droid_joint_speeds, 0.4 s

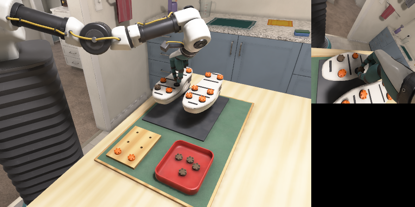R joints 61 24 40 50 -108 -93, 561 -361 1031, 0 0 -100, 9 100 0, 9, tips 15 29 124, 15 63 125, 7 45 63, -10 43 56, -22 41 51. Torso joints 453. Base. Camera 151 -1042 1445, 35 75 -56, 90 -44 -4

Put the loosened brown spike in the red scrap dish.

[0.01, 0.03, 0.17, 0.06, -0.13, 0.14, 1.00, 0.000, 0.000, 0.000, 0.000, 0.000, 0.000, 0.000, 0.000, 0.000, 0.000, 0.000, 0.000, 0.000, 0.000, 0.000, 0.000, 0.000, 0.000, 0.000]
